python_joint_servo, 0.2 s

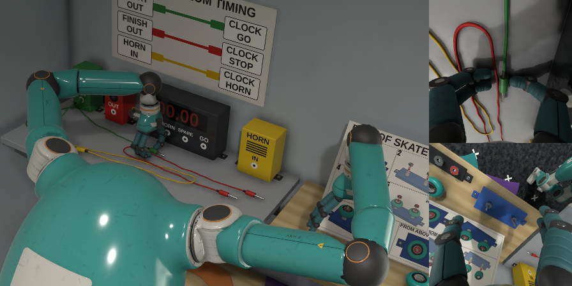R joints 120 125 -65 118 118 -107 -98, 331 -438 145, 0 1 -100, -57 82 1, 126, tips 0 -75 146, 12 74 147, -12 74 147. L joints 110 77 -70 107 100 -88 -133, 509 222 -1, 0 -6 -100, 99 -15 1, 27, tips 0 23 129, 12 -21 129, -12 -21 130. Torso joints 344. Base. Camera -852 -671 1051, 76 38 -52, 49 -87 8
right.servo_j([2.102, 2.179, -1.138, 2.067, 2.059, -1.868, -1.703])
right.gripper.move(0.126)
right.move_thumb(0.000, -0.075, 0.146)
right.move_index(0.012, 0.074, 0.147)
right.move_middle(-0.012, 0.074, 0.147)
left.servo_j([1.919, 1.341, -1.222, 1.865, 1.742, -1.536, -2.315])
left.gripper.move(0.027)
left.move_thumb(0.000, 0.023, 0.129)
left.move_index(0.012, -0.021, 0.129)
left.move_middle(-0.012, -0.021, 0.130)
torso.move(0.344)
base.move(0.000, 0.000, 0.000)

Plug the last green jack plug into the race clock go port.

right.servo_j([2.102, 2.177, -1.137, 2.066, 2.058, -1.869, -1.702])
left.servo_j([1.912, 1.341, -1.225, 1.865, 1.738, -1.528, -2.315])
left.gripper.move(0.019)
left.move_thumb(0.000, 0.018, 0.130)
left.move_index(0.012, -0.018, 0.131)
left.move_middle(-0.012, -0.018, 0.131)
